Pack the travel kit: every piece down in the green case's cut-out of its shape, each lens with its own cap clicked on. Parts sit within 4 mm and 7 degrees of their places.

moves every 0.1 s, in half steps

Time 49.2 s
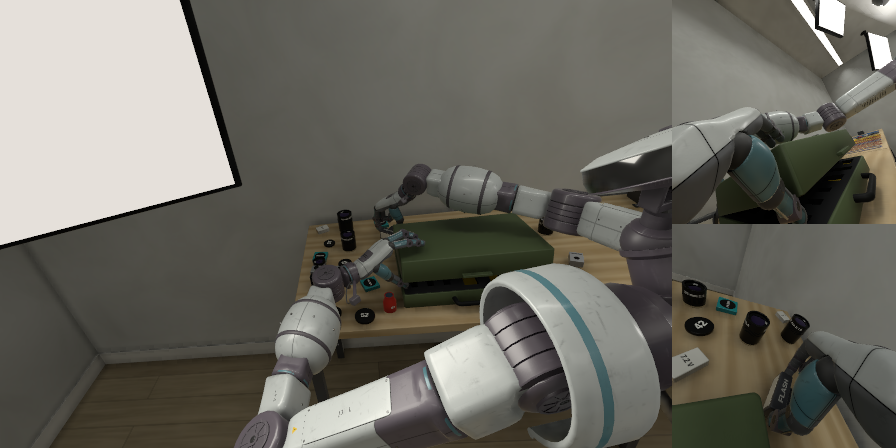C530 R525688542500600500425500567040t521515653i521597654m508554585e640640463 L532667462582552523458582462110t521507653i530377655m506377654e448670336

R559470509500522500500e559484511
R583476512500530500500m500500496e576492508 Lt501496501
R601486514498538502500e589500505
R615492515498544500500m500501497e594502500
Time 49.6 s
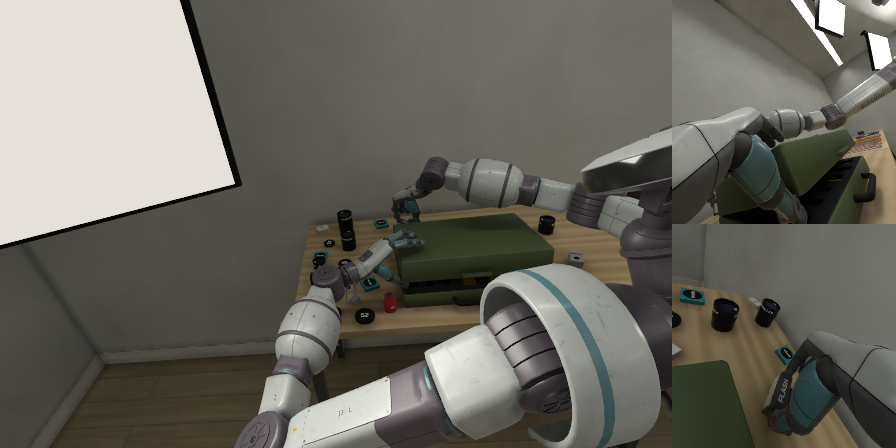C530 R544684544499600500444500583040t521515653i521597654m508555581e656638464 L532667462582552523458582462110t521507653i530377655m506377654e448670336

R621498516498546500500e589504497
R623498517500546500500e588502492
R623500517498546498500e580502489
R623500517498546498500e572500489
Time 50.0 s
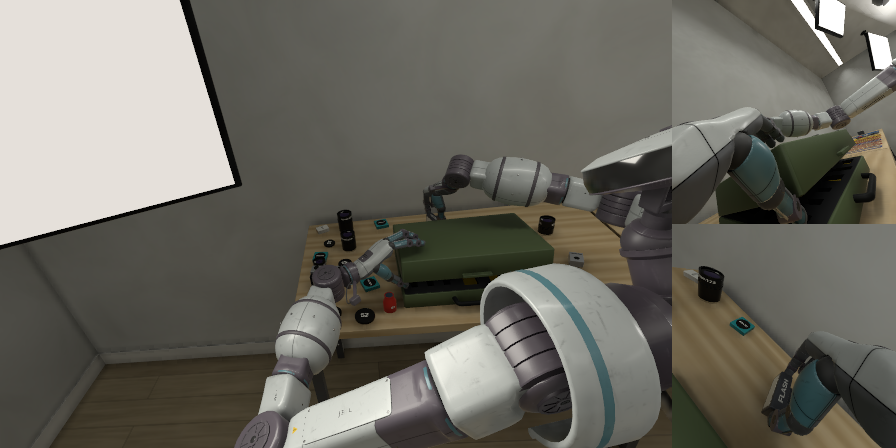C530 R571683548499600500476500597041t521515653i521597654m508555580e676639463 L532667462582552523458582462111t521508653i530377655m506377654e448670336

R623500517498546500500e568502486
R623500517498546500500e565500485 Lt501495501
R623500517498546498500e556498486
R624500515498546498500e554496485
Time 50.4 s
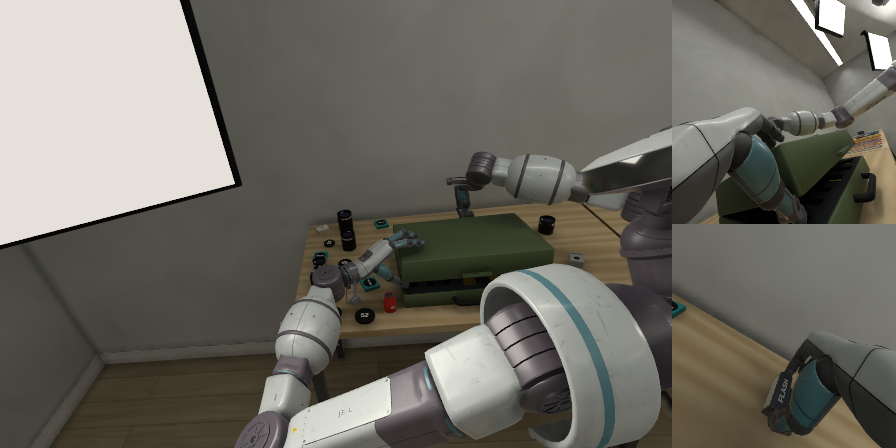C530 R598684551499600500511500599041t521515653i521597654m508555580e691640459 L532667462582552523458582462110t521507653i530377655m506377654e448670336

R623498517498546498500e550496484
R625500517498546498500e546496485
R625500517498546498500e542496485 Lt501496501
R625500517498546500500e540496484
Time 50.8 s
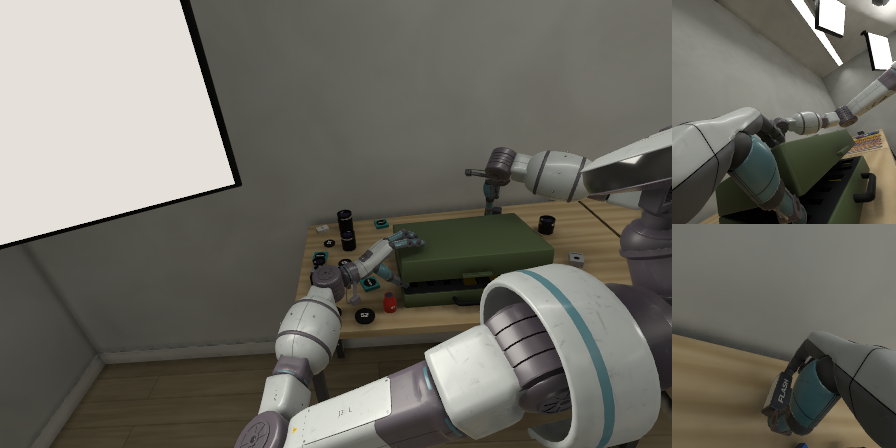C530 R626683555499600501545500589041t521515653i521597654m508555580e702639456 L532667462582552523458582462110t521507653i530377655m506377654e448670336

R621500516498546500500e534496487
R620506514498546498500e529498488 Lt501496501
R610508514498542498500e525500487
R596510513498536498500e519500490 Lt501497501
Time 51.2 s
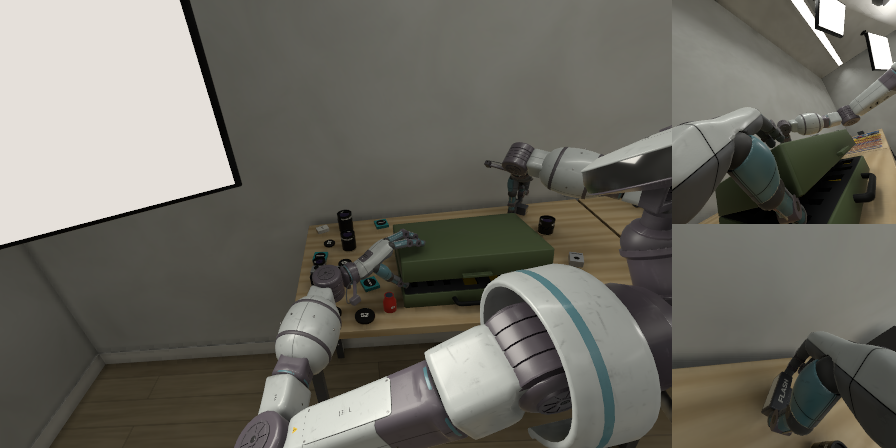C530 R651685558499600500571501570041t521515653i521597654m508555580e709639452 L532667462582552523458582462110t521507653i530377655m506377654e447670336

R576516510500528498500e511502494
R554520508500520498500
R534522503498512500500
R516522501500506500500 Lt502495501
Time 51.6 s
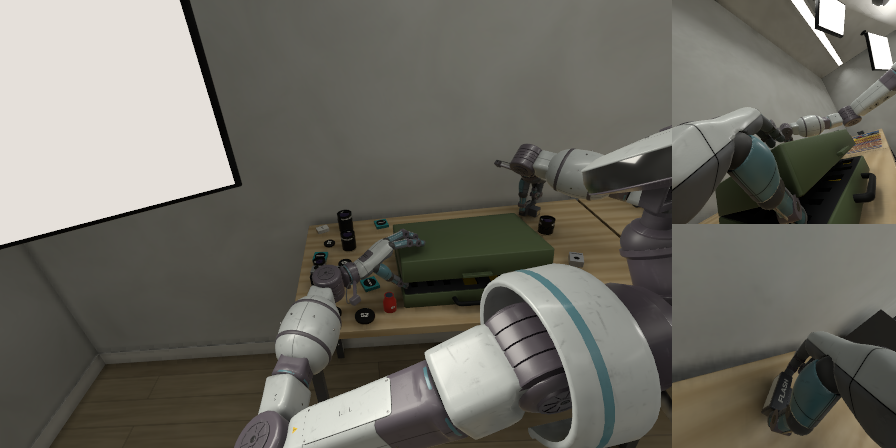C530 R661689559499600500580501560041t521515653i521597654m508555580e711640451 L532667462582552523458582462111t521508653i530377655m506377654e447670336

R506518501
R500512500
R500504500
hold
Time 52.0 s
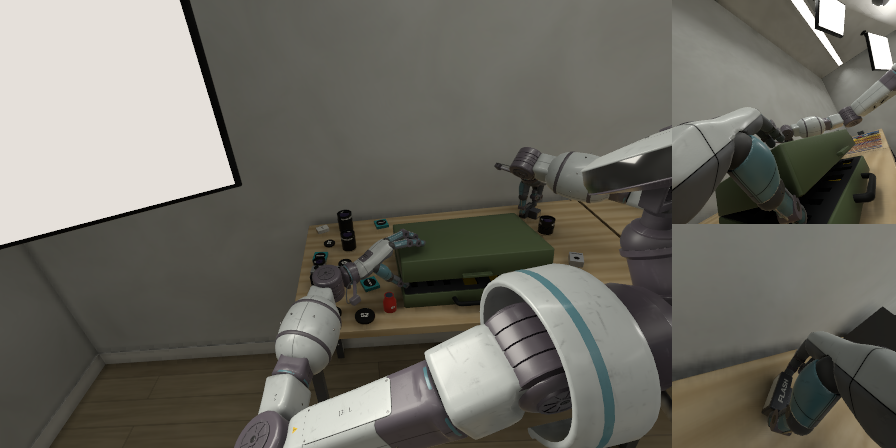C530 R662691559499600501580500560041t521515653i521597654m508555580e711641451 L532667462582552523458582462110t521507653i530377655m506377654e448670336

hold
Rt501517498i503483498m500500499
Rt500506500i501494500
Rt500499500i500501500m500500501
Rm500500501
hold
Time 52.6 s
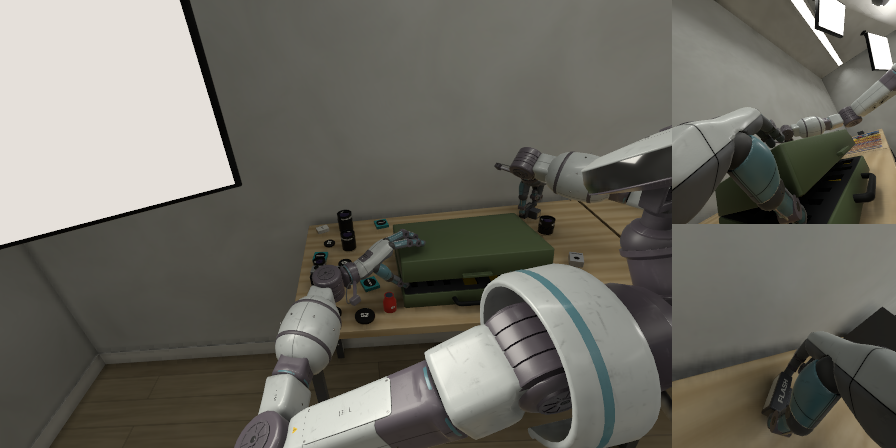C530 R662691559499600501580500560044t521513653i521599655m508555580e711641451 L532667462582552523458582462110t521507653i530377655m506377654e448670336

R500496500t500499500i500501500
R500484500t500498500i500503500
R500470500500498500500t500494500i500509500m500499504
R502464498500490500500t500493500i500509500m500500507
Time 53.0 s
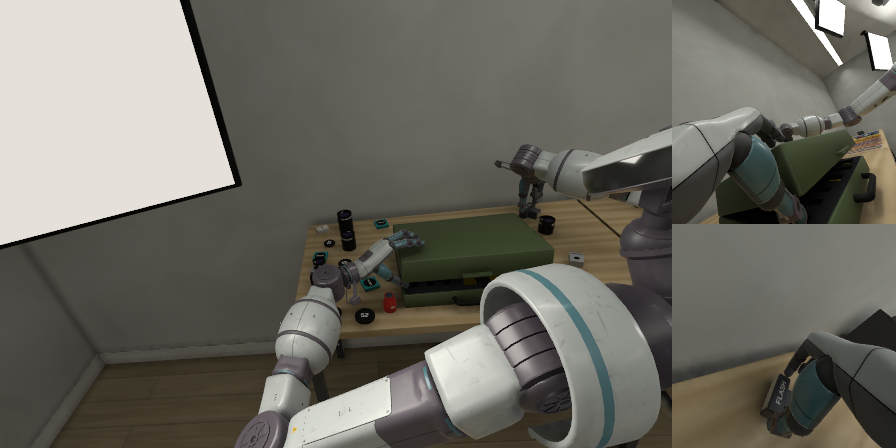C530 R661688559499600501580500560048t521511653i521602655m508555580e711640451 L532667462582552523458582462110t522507653i530377655m506377654e448670336

R504464499500480500500t500496500i500506500m500499509
R506470499500468500500t500499500m500500507e536480485
R505480497500458500500t500501500m500500506e543482481
R503490497500448500500m500500504e552490470
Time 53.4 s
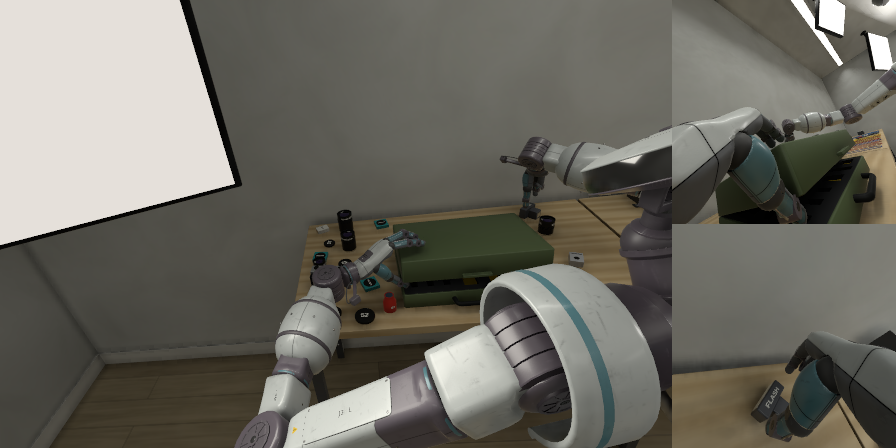C530 R662682559500600500564500576054t521507653i521608655m508554590e718637448 L532667462582552523458582462110t522507653i530377655m506377654e448670336

R501496496500440502500e550496470
R503500497502440502500
R503504495502440502500 Lt501496502
R503506495502440502500
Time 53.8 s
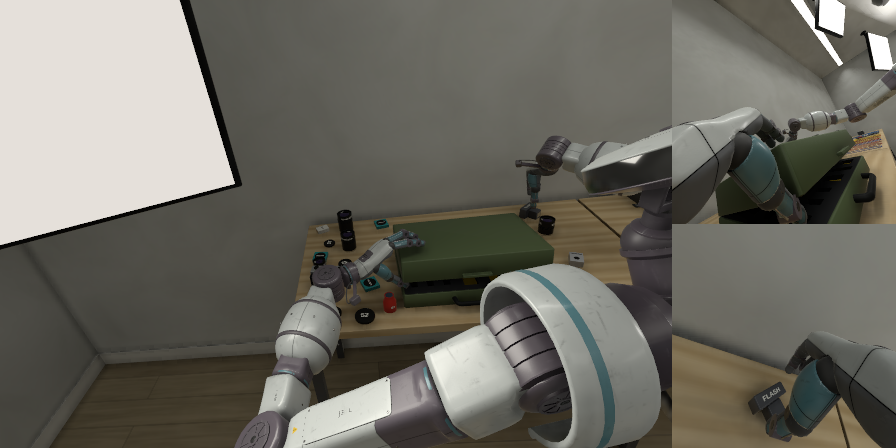C530 R662681558500600500525500597054t521507653i521608655m508554593e728636441 L532667462582552523458583462111t521508653i530377655m506377654e448670336

R503506497502440502500e534496475 L502496500
R501506496500440502500 L503490505496498499500e500498502
R503504495500440502500 L502478509492496498500t502493502e499498504
R503506495502442502500 L502460519484492499500e498496510
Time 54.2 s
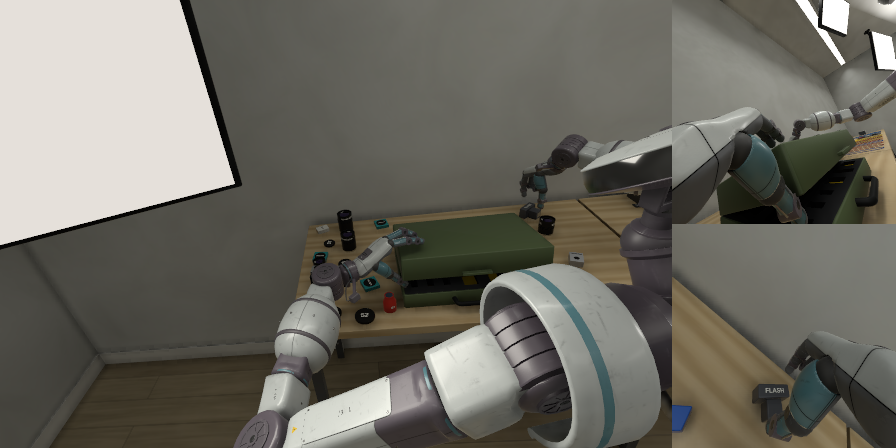C530 R662682557500600499480501598053t521507653i521608655m508554593e734635437 L532665463582553522459582460112t521509653i530377655m506377654e447669336

R505506497502446502500 L502442527476490497500t502492502e498494520
R505506497500454502500 L502428539470488496500t501491502e493486531
R502508498500464502500 L502422549466486495500t501491502e485462542
R502506500500476502500 L502420558464484494500t501491501e485456550
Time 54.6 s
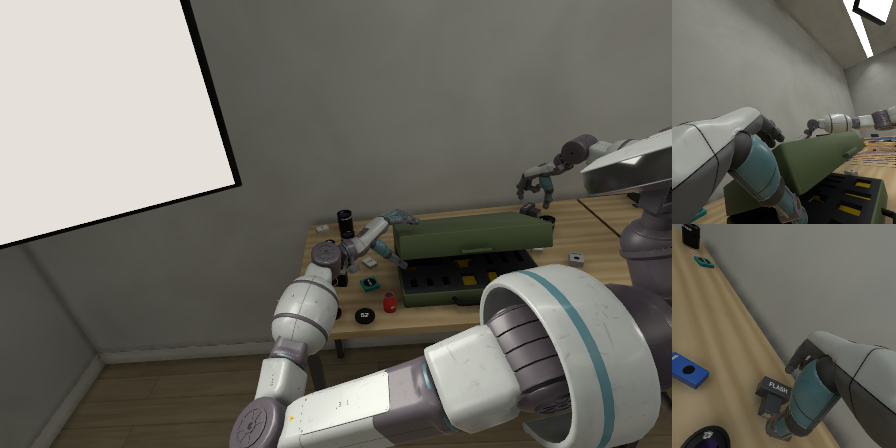C530 R663684556500600500447500585053t521507653i521608655m508554593e734636436 L531651470582555516464571440111t521508653i530377655m506377654e445665343

R504502501500484502500 L500422566466482497500e493468560
R502504498 L503428572466482499500e503482572
R502504500500498500500 L503432579466480499500t502495501e512488585
R502502500500498500500 L502438584465480501500e524496597
